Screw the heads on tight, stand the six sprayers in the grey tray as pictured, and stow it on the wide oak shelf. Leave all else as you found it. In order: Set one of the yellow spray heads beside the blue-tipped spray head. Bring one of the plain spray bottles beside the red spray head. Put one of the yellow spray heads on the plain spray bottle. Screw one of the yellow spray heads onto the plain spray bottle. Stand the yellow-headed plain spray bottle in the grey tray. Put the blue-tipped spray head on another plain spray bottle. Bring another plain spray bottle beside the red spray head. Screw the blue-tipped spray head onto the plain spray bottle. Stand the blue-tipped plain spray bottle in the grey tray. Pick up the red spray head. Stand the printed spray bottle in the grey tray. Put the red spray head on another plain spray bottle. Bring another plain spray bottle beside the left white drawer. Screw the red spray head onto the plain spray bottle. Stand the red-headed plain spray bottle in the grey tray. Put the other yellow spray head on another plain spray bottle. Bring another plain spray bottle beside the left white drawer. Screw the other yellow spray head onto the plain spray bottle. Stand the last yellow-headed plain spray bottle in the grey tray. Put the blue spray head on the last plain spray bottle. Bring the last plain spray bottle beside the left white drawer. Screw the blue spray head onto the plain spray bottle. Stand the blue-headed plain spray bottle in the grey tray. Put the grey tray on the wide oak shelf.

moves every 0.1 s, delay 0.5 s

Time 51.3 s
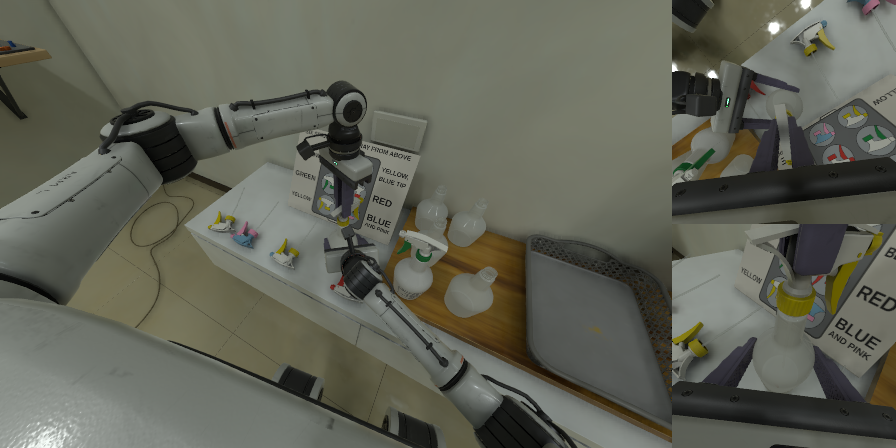C547 R506642359488556582599500515088e561605245 L506608355501600500442501582015e438543323

hold
L501499499500498500500
L501498500500488500500
L500498500500475500500
L500499500499461500500
L500500500499451499500
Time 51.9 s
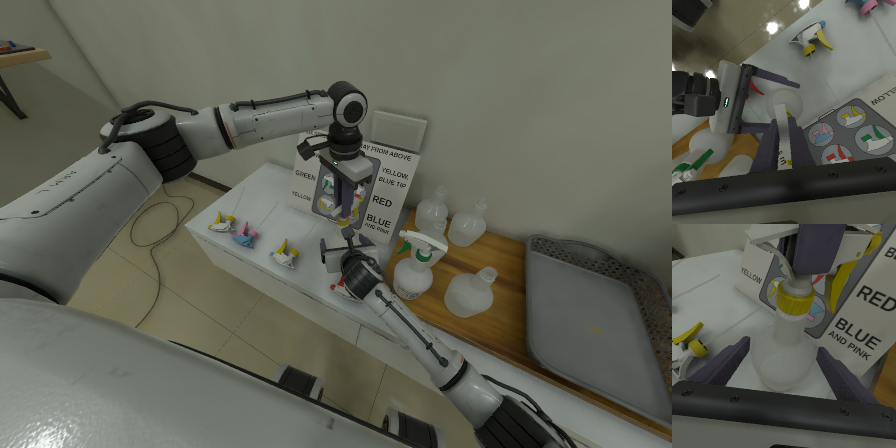C547 R506642359488556582599500515110e561605245 L506608355501600501442500581015e438543323

L500500500500446500500e498500499
L499500499500446500500
L500499500500446500500
L500500500499446500500
L501500500500446499500e499500500
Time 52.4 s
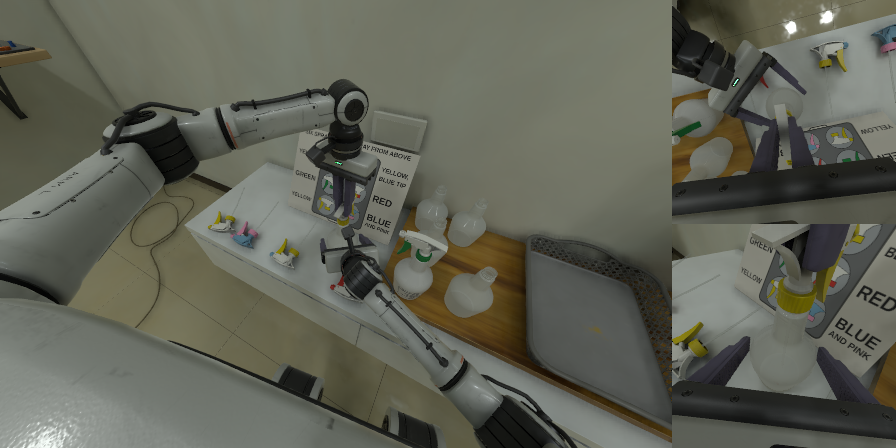C547 R506642359488556582599500515110e561605245 L507608355501600500407501538015e438544323

L500500500500446500500
L500499500499446500500
L500499500500445499500
L500500500500445500500
L500500500499446500500e502501500
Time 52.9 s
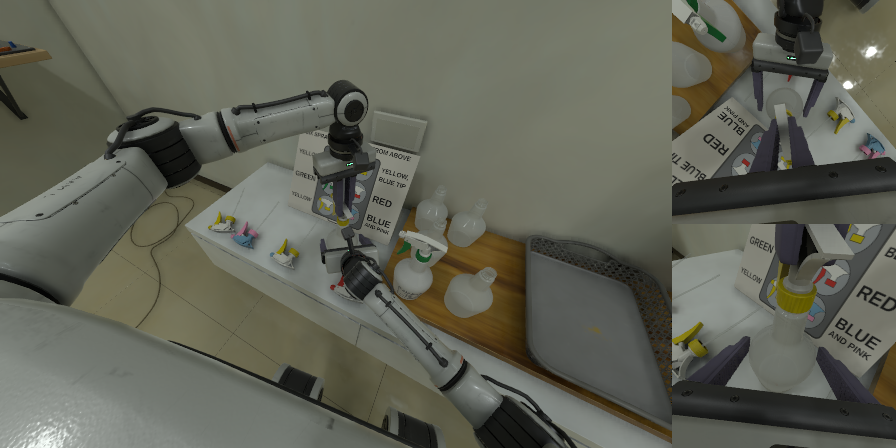C547 R506642359488556582599500515110e561605245 L507608355501600501420501440015e438545323

L500501500499446500500
L500500500500446499500
L500500499500446499500
L500499500500446500500e501501500
L500500500499446500500
